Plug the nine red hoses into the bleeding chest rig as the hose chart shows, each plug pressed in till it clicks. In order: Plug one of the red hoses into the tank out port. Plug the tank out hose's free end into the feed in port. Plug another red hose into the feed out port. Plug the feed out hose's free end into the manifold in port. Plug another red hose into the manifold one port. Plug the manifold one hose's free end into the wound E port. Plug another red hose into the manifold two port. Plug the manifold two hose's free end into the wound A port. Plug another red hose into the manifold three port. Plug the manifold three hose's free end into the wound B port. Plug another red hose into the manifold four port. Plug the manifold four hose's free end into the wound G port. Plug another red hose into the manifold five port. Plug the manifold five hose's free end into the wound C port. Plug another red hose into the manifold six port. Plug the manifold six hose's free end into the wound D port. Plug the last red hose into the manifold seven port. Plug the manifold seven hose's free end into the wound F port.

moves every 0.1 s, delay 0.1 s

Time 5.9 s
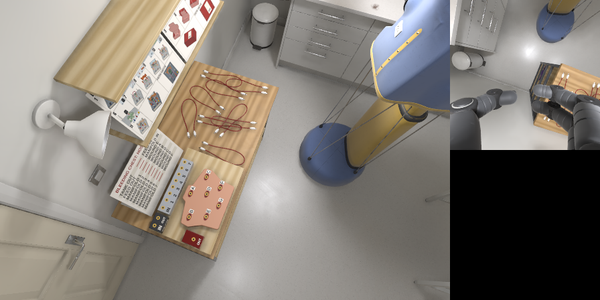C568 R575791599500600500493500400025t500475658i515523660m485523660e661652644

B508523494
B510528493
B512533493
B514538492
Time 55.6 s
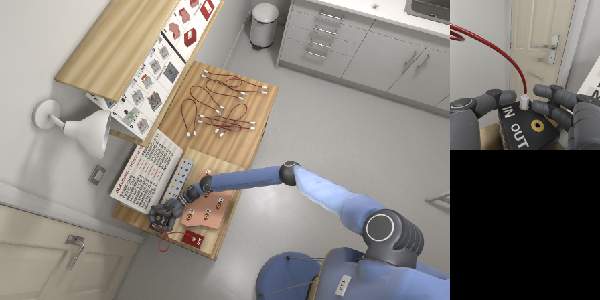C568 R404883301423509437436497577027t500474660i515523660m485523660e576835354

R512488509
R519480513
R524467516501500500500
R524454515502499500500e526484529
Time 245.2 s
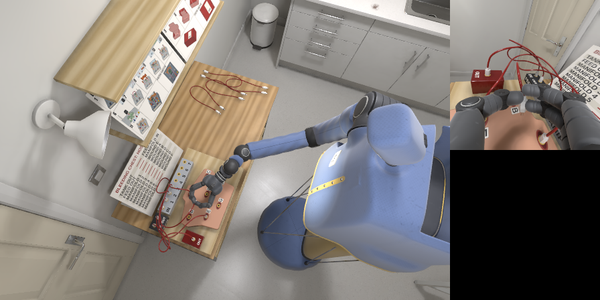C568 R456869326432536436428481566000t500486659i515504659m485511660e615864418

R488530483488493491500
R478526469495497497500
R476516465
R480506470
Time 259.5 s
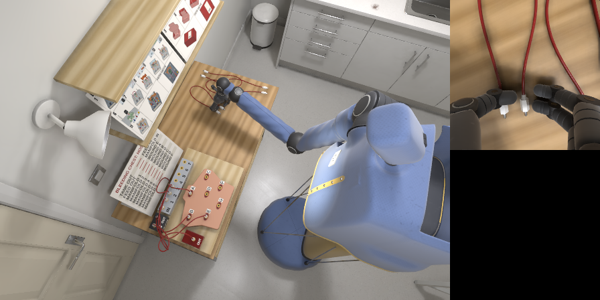C568 R487904489492599506575502566026t500475659i515524660m485524660e594863406

R500504499
R501498498
R501497498
hold
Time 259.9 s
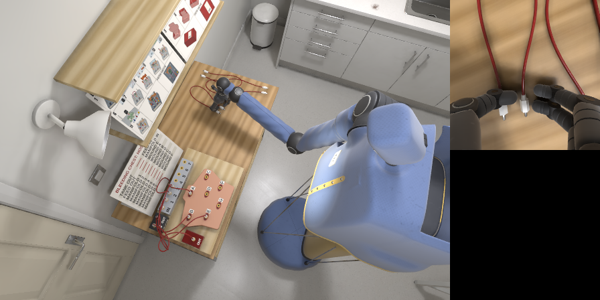C568 R487904489492599506575502566026t500475658i515524660m485524660e594863406

hold
hold
hold
hold
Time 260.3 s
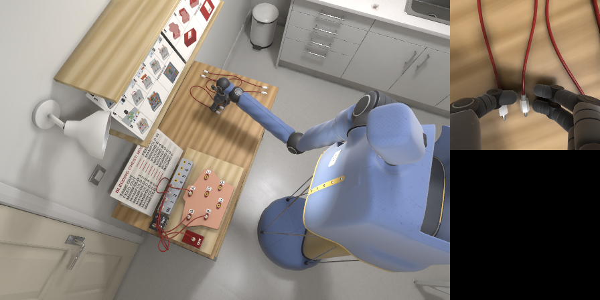C568 R487904489492599506575502566026t500475658i515524660m485524660e594863406

hold
hold
Rt500504500i500495500m500494500
R500499499
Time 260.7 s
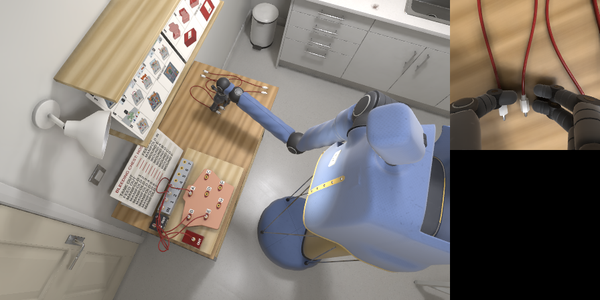C568 R487904489492599506575502566026t500475658i515524660m485524660e594863406

Rt500504500i500495500m500494500
Rt500503500i500495500m500494500
Rt500503500i500495500m500494500
Rt500503500i500495500m500494500
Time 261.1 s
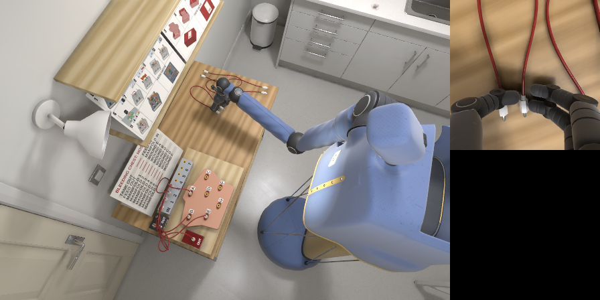C568 R487904489492599506575502566014t500480659i515517660m485516661e594863406

Rt500504500i500495500m500494500
Rt500499500i500495500m500499500
Ri500495500m500500499
Ri500495500
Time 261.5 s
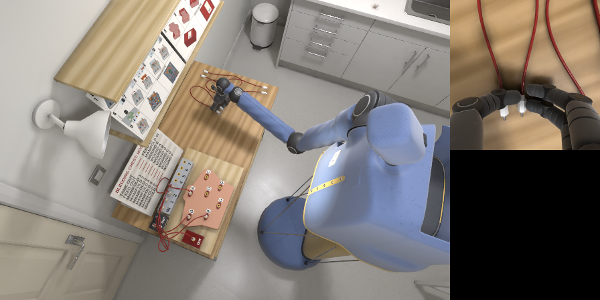C568 R487904489492599506575502566008t500481659i515511660m485512661e594863406

Ri500495499
Ri500495500
Rt500504499i500499499m500498499
Rt500507497i500498498m500495498
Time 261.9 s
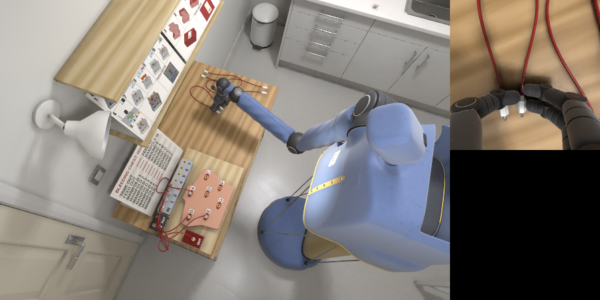C568 R487904489492599506575502566006t500480659i515505660m485512660e594863406

Rt500508497i500497498m500494498
Rt500503499i500499499m500497499
Rt500503500m500497499
Ri500498499
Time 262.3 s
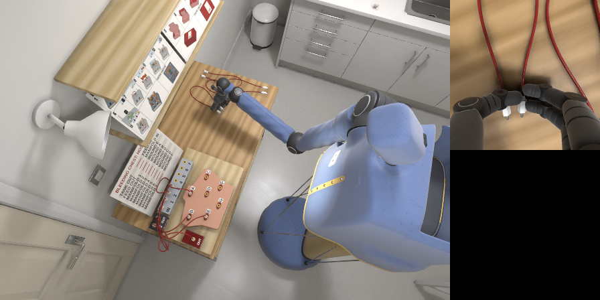C568 R487904489492599506575502566002t500484658i515505659m485511660e594863406

Rt500503499
Rm500496498
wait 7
R501496499
R500494499
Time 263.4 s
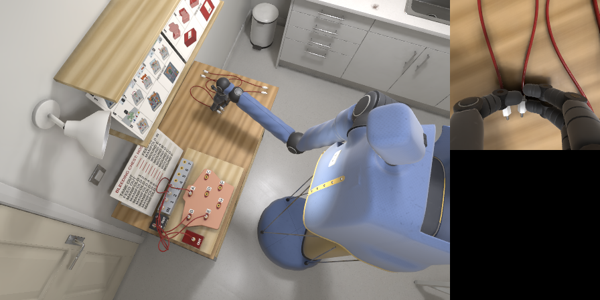C568 R487904489492599506575502566002t500484658i515506660m485512660e594863406

R500492499
R500490498t500504499i500497499
R501489498t500504498m500496498
R501491499t500505498i500496498m500495498
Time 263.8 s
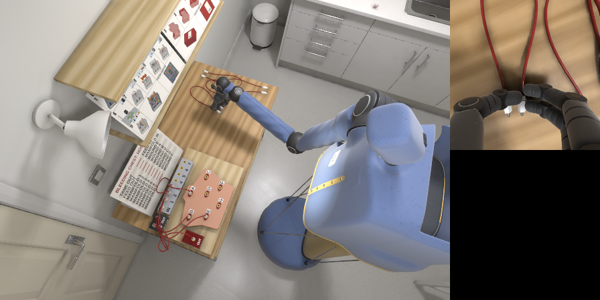C568 R486902489492599506575502566002t500484658i515506660m485511660e594863407

hold
Rt500506497i500495497m500494498
hold
hold
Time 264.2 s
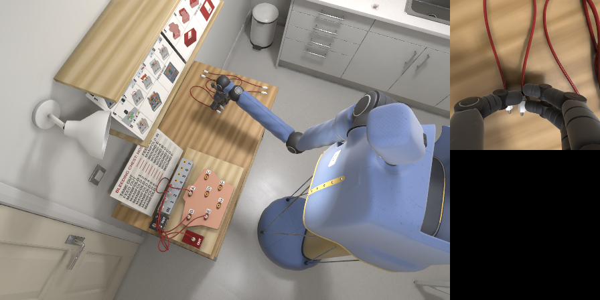C568 R487900489492599506575502566001t500485659i515505660m485511660e593863407

R500496498
R500492498
R500486497
R498480494
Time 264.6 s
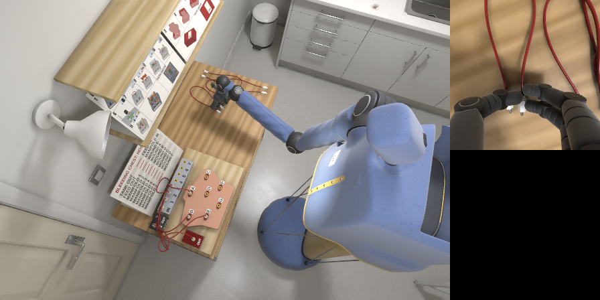C568 R486899489492599506575502566001t500485659i515505660m485510661e593862407

R494476483501499500500
R489473472502497502500
R485472462504494505500t500507496i500495497m500494497
R482472456506492509500t500508496i500494497m500493497
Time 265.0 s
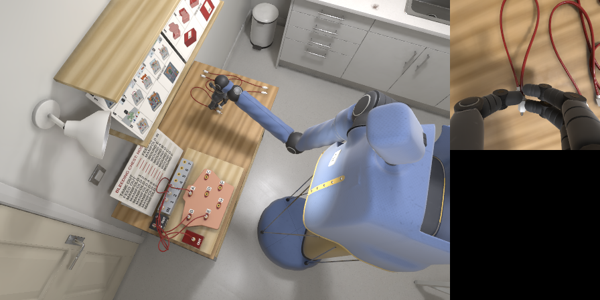C568 R484889482490599508573502568001t500485659i515505660m485510660e593863406

R483475454508490513500t500509495i500493496m500492496
R485478455510488515500t500510494i500492495m500491495
R487480457511487516500t500511494i500491495m500489495
R487482458512487516500t500513493i500490494m500488494
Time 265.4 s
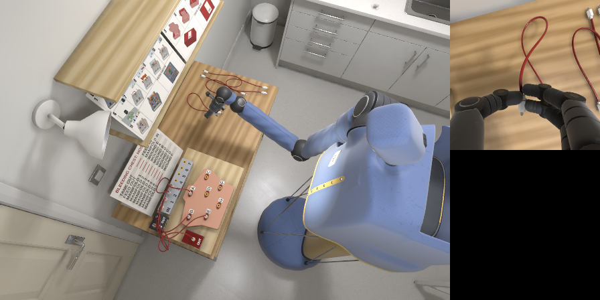C568 R476879466475595516564504577000t500485659i515504660m485510661e602867396

R487484457512486516500
R487485457512485516500
R486486454513485515500t500513492
R486487453513485513500i500490494e537496535
